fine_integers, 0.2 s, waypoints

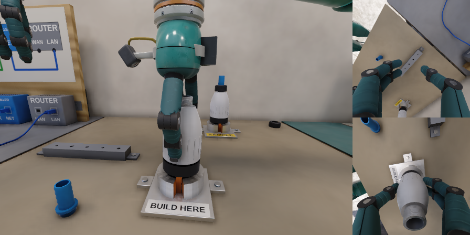R 406 25 929, 1 -1 -100, 99 -12 1, 47, tips 0 -32 145, 12 31 146, -12 33 147. L 450 300 1060, -1 -1 -100, 81 59 -1, 39, tips 0 29 145, 12 -27 147, -12 -27 147. Base. Head 6 14. Camera 196 9 1016, 96 9 -25, 10 -100 0
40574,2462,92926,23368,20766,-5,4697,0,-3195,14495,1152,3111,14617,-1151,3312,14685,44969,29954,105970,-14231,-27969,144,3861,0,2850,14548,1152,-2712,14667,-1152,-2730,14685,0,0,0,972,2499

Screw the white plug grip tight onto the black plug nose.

40685,2366,92926,27784,14232,44,3215,0,-995,13895,1151,1408,14225,-1152,1392,14252,44965,29955,106002,-14231,-27970,140,3824,0,2805,14577,1151,-2648,14621,-1152,-2666,14639,-24,-18,-3,979,2500
